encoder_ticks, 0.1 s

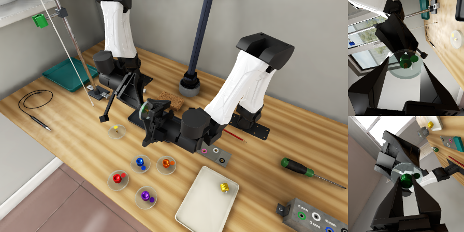R joints 29 -2 147 -56 29 -63, 342 3 186, 1 100 1, -44 1 -90, 24. L joints 18 9 136 -58 19 66, 333 29 186, 2 -100 2, 44 0 -90, 69. Camera 618 311 634, -53 -35 -77, -54 84 -1
2376,2028,3717,1416,2380,1329,24,2252,2148,3596,1393,2267,2802,69

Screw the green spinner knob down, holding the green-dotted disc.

2365,2024,3676,1457,2369,1619,21,2258,2103,3609,1413,2268,2518,59
